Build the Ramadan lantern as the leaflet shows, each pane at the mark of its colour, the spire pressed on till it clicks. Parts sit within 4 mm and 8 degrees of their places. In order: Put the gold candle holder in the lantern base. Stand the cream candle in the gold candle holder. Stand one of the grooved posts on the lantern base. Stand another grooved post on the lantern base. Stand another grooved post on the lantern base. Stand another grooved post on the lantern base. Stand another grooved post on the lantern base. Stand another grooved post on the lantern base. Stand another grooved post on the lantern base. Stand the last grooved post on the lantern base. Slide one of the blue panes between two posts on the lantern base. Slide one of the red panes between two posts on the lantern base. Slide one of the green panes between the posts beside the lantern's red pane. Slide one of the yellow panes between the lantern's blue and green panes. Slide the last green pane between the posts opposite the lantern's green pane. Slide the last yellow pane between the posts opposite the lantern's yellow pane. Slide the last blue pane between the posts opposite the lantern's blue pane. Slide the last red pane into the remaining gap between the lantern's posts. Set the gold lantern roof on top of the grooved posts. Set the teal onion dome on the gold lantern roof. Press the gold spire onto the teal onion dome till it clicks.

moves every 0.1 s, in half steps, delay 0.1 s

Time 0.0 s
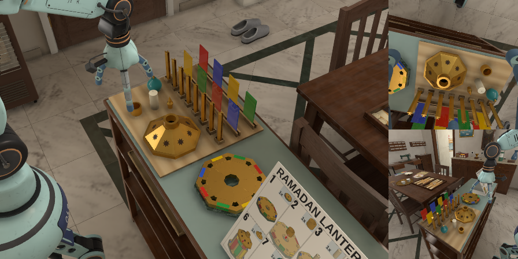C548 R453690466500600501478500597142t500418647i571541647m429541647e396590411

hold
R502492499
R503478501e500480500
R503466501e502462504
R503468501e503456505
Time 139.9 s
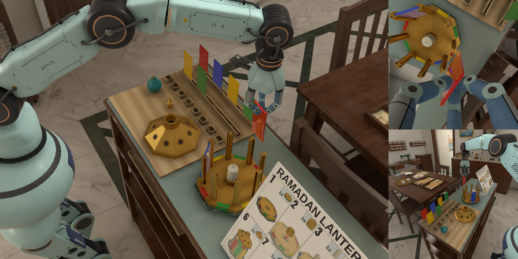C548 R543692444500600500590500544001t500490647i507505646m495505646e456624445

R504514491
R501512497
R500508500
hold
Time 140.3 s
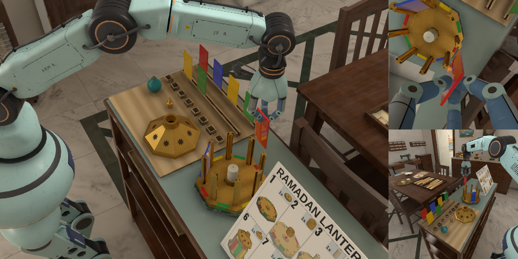C548 R544695441501600500590499544001t500490647i507505646m495505646e457625444

hold
Rt500515491i488490492m511488491
hold
R501502502497502504500
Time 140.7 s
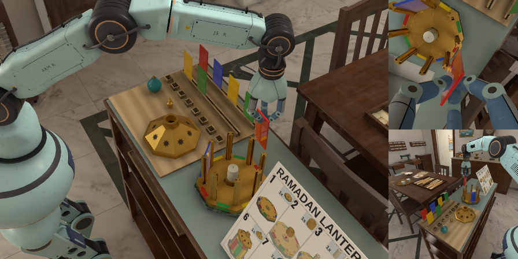C548 R544695441501600500590499544001t500490647i507505646m495505646e457625444

R501506502496502509500
R501508502496502506500
R501506502
R498504501
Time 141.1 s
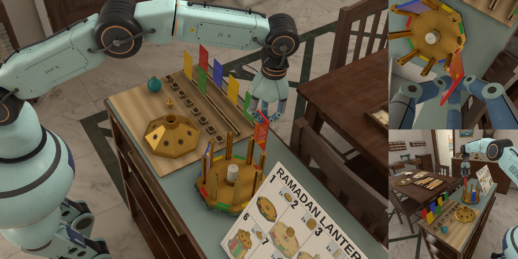C548 R544696441497600498590504542001t500490647i507505646m494505646e459629444

R499506498
R500508500
R500510500
R500510500t499516491i489490492m510489492
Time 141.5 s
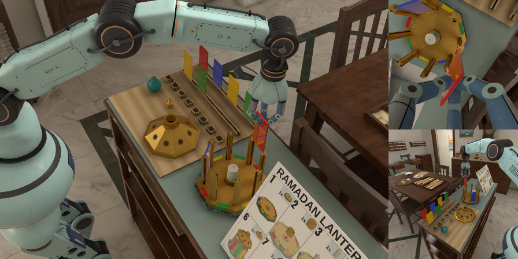C548 R544698441497600498590504542001t500490647i507505646m494505646e459629444

R500510500
R500506500
hold
hold
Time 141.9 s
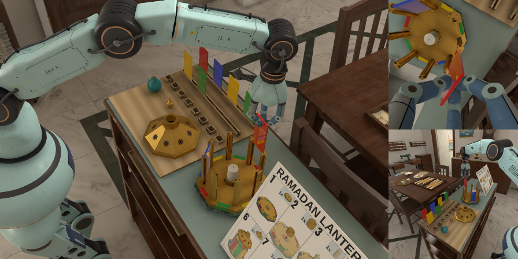C548 R544699441497600498590504542001t500490647i507505646m494505646e460629444

R500516500
R500536500
R500556500
R500566500t499517490
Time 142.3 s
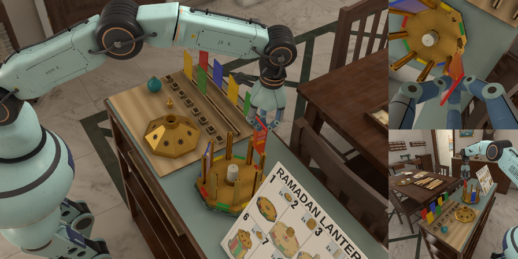C548 R544705441497600498590504542001t500490647i507505646m494505646e460630444

R500572500
R500570500
R499558498
R499546498
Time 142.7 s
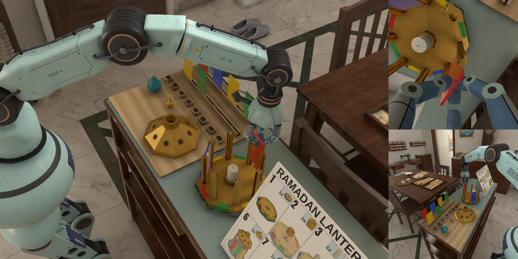C548 R544720441497600498590504542001t500490647i507505646m494505646e462634444

R500532500
R500520500
hold
R500502500
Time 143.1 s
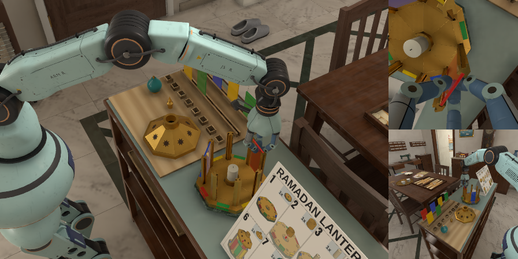C548 R544726441497600498590504542001t500490647i507505646m494505646e463637444

hold
Rt499517490i490490493
Rt499513493i493492495m508492495
Rt500504498i497497499m502497499
Rt500499500i501500500m499500500
Rt500497500i503501500m497501500
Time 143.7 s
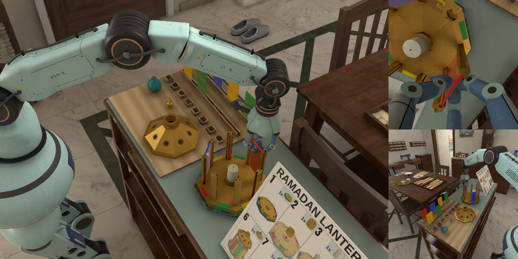C548 R544726441497600498590504542002t500490647i507505646m494505647e464637444

Rt500496499i504502499m496502499
Rt500494499i507503500m492504499
Rm493503500
Rt500498500m495501501
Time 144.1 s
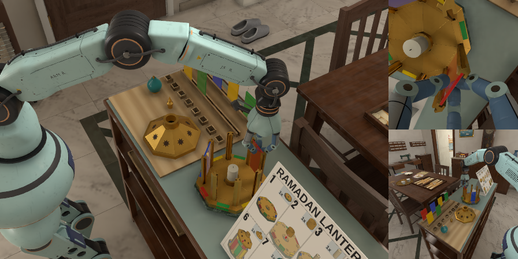C548 R544726441497600498590504542010t500485646i510507646m491507646e464637444

Rm498500501
hold
hold
R500482500
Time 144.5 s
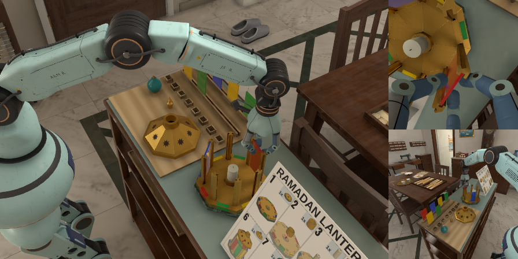C548 R544726441497600498590504542018t500483646i515509646m486509647e464637444

R499464503t500494500i505503500m494503500
R493454513
R488452530m495503500
R475462562
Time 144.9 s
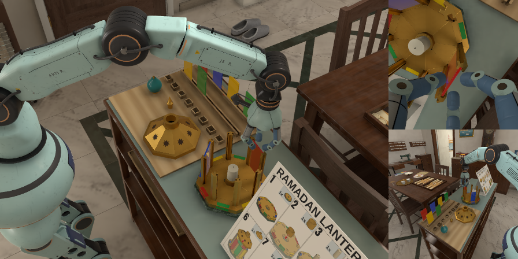C548 R543719443497600498590503542027t500478646i518511646m481511647e461632446

R462476590500498500500
R454484610500496500500
R452490615502496499500
R453494617
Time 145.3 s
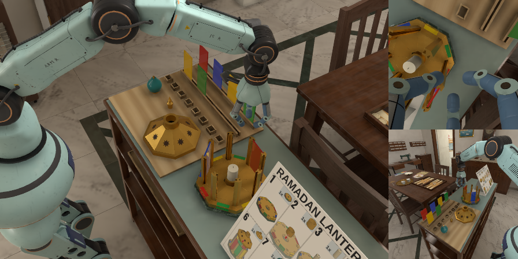C548 R536714460498600498590503544030t500477646i519512646m480512647e456624454

R453496617503496501500
R451498616
R450502619502496499500
R452504618
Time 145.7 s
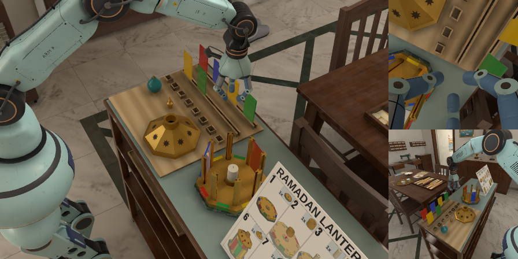C548 R524713489498600499589502546030t500477646i519512646m480512647e447618468

R452506615502496499500
R452510615502496499500
R453512613502496499500
R459516601
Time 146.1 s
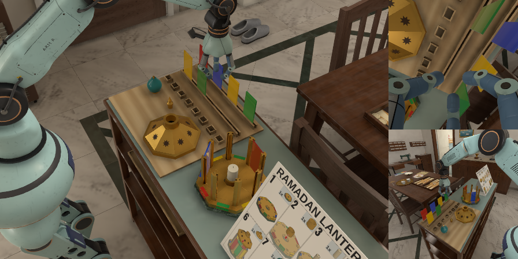C548 R514715515500600499587501549030t500477646i519512646m480512647e443618479

R466518584
R478520558
R484524539
R492524520
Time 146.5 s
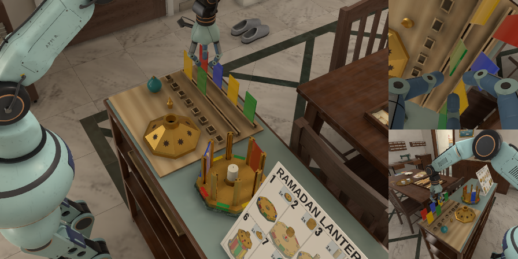C548 R507719531500600499587501549030t500477646i520512646m480512647e442622487

R498522505502498499500
R500518500
R499514498
hold
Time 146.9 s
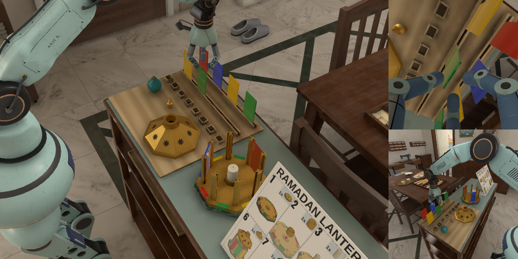C548 R506723533500600500587500550030t500477646i520512646m480512647e442623488

hold
hold
R503518501
R503536501t500504500i496498500m504497500
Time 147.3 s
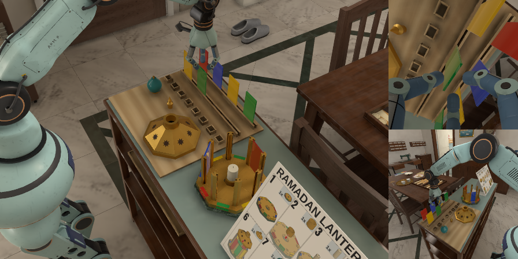C548 R506724533500600500587500550030t500477646i520512646m480512647e443624488

R502538499
R500528500t500504500
R500514500t500503499i496497498m505497498
Rt500499500i500499500m501500499
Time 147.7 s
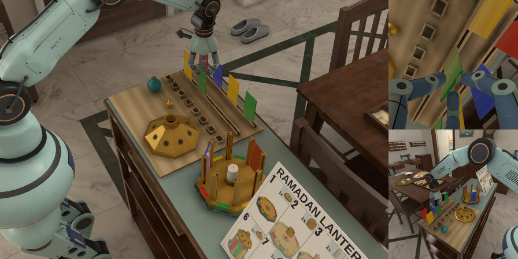C548 R507731533500600500587500550022t500481646i516510646m483509647e444627489

Rt500504498i495496497m507497497
Rt500503501i498499501m503499501
Rm502499501
Rt500502502i499500502m501499502
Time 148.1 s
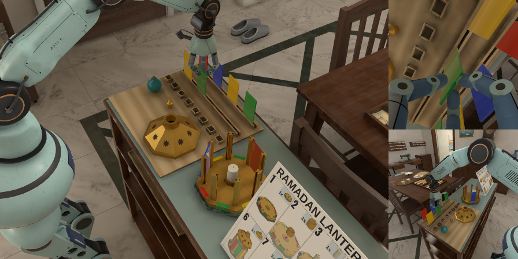C548 R507731533500600500587500550014t500484645i513507645m488507645e444627489

Rt500504501i497498501m503498501
Rt500505500i496498500m504497500
Rt500506500i495497500m505497500
Rt500502499i495497499m505497499
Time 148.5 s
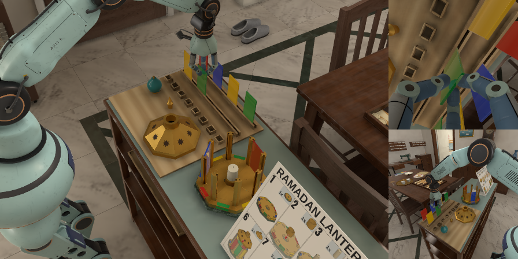C548 R507731533500600500587500550009t500487647i511506647m490506647e444627489

Rt500501499i495497500m506496499
Ri495496499
Rt500505498i497498498m503497498
Rt500511495i492495494m508494494
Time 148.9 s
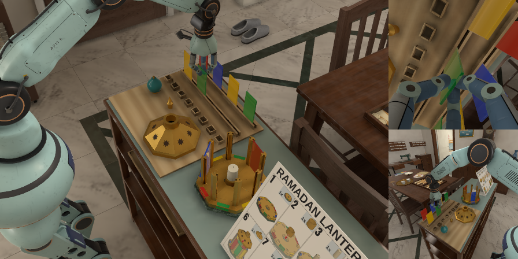C548 R507731533500600500587500550004t500487648i507504648m493504648e444627489

Rt500515493i487492490m514491490
Rt500516492i485490489m516490488
Ri485490489m516490488
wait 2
R500484500
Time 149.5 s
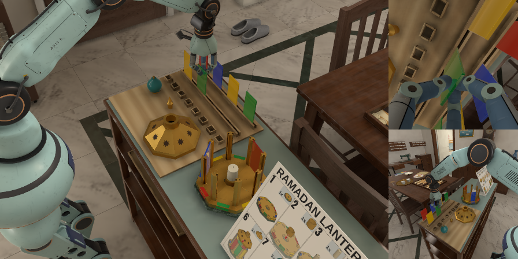C548 R507731533500600500587500550001t500490647i506505646m495505646e444627489

R501466497
R504450485500498500500
R510442466500496500500
R522440436501488502500
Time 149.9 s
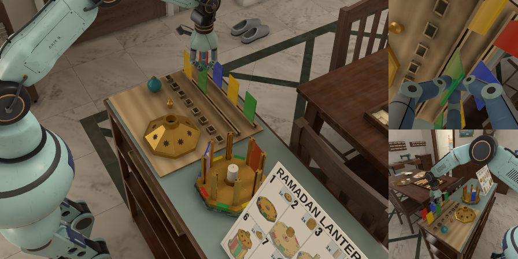C548 R507725531500600500586500551001t500490647i506505646m495505646e443624487

R531440409501478502500
R534442394500472500500
R536444388500468500500
R534450389498466501500
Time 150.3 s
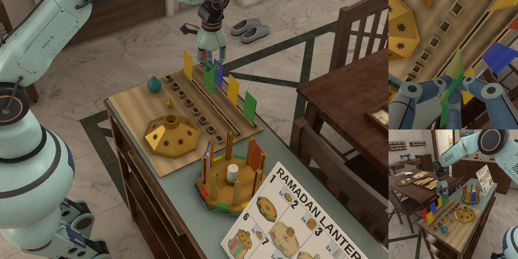C548 R514710511500600501576499565000t500490647i506504646m495505646e442614473

R537452386498466501500
R537454386498466501500
R536456384499466498500
R536460384499466498500
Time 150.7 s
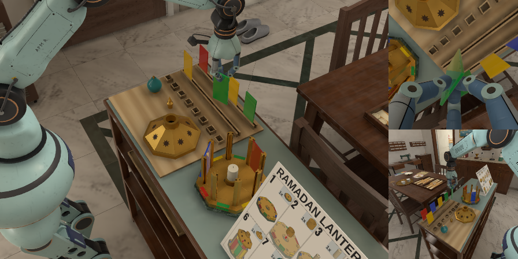C548 R521701489499600501560500580000t500490647i506504646m495505646e442611465

R537462386500468500500
R532470399498474501500
R528480412497480499500
R521490434499486498500
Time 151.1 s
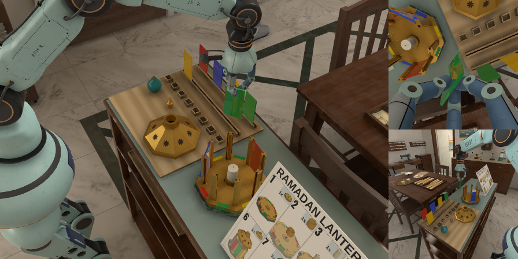C548 R529693462500600501538499593000t500490647i506504646m495505646e445611452

R516496452
R511504468498498501500
R507510479498498501500
R504514489
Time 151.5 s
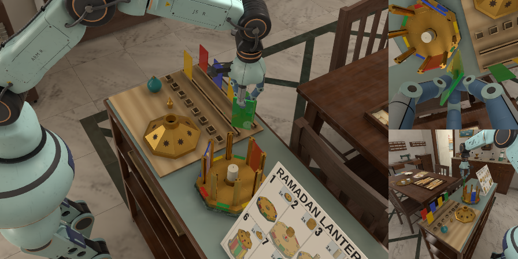C548 R532693452500600500533500594000t500490647i506504646m495505646e447613449

R501512497
hold
hold
hold
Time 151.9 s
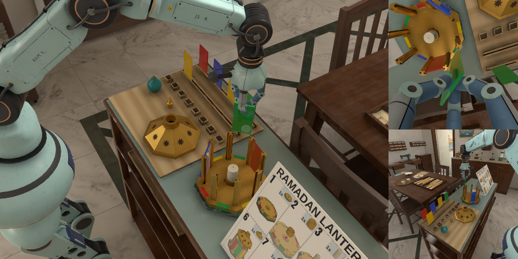C548 R533695451500600500533500595000t500490647i506504646m495505646e448613449

R501502502497502499500
R501506502496504500500
R499508503496502500500
hold
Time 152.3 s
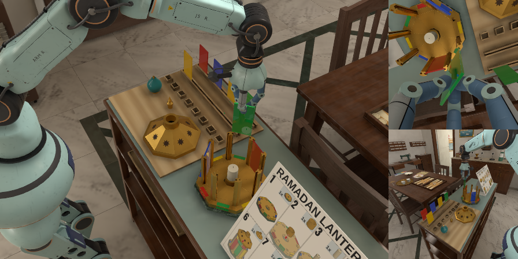C548 R533696452500600498534502594000t500490647i506504646m495505646e448614449

R500504500
R500506500
R500508500
R500508500
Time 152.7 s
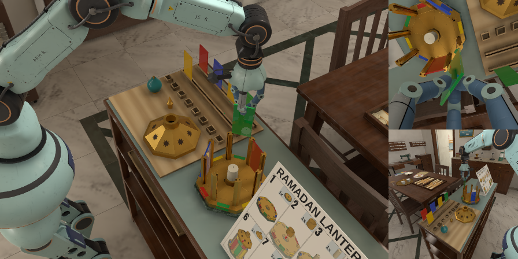C548 R533697452500600497534502594000t500490647i506504646m495505646e448614450

R500510500
R500510500
R500508500
hold
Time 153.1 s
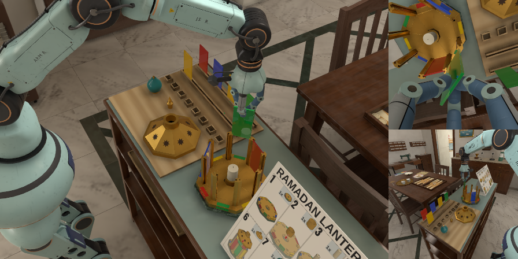C548 R533699452500600497534502594000t500490647i506504646m495505646e449614450

hold
hold
R500516500
R500536500498502501500
R500556500
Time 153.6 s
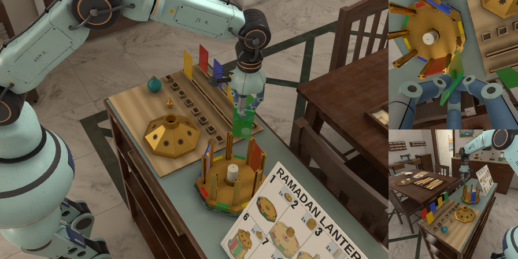C548 R533700452501600497534502594000t500490647i506504646m495505646e449615450

R502566499
R500574500
R500572500
R500560500
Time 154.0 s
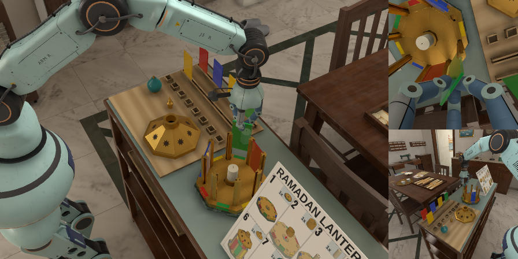C548 R533716452500600497535503594000t500490647i506504646m495505646e454621450

R500546500
R500530500
R500518500
hold
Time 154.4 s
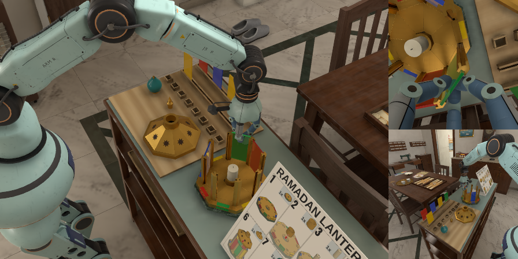C548 R533725451500600497535503594000t500490647i506504646m495505646e456623450

R500504500
R500500500
hold
Rt500511494i489493492m511492492
